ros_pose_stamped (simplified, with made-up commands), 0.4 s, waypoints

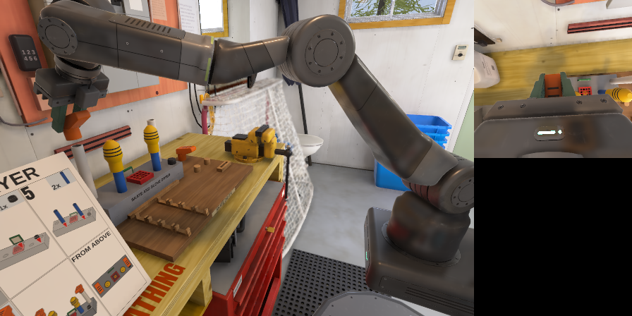R 775 326 250, 58 1 -81, 1 -100 -1, 29. Base. Camera 244 637 376, 39 -83 -39, -91 -41 -3
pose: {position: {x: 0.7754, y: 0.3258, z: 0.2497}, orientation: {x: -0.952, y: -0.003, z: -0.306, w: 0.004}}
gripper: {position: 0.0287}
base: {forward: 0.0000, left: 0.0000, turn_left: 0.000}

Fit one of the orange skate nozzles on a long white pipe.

pose: {position: {x: 0.7736, y: 0.3250, z: 0.2477}, orientation: {x: -0.952, y: -0.001, z: -0.305, w: 0.002}}
gripper: {position: 0.0010}
base: {forward: 0.0007, left: 0.0004, turn_left: 0.000}
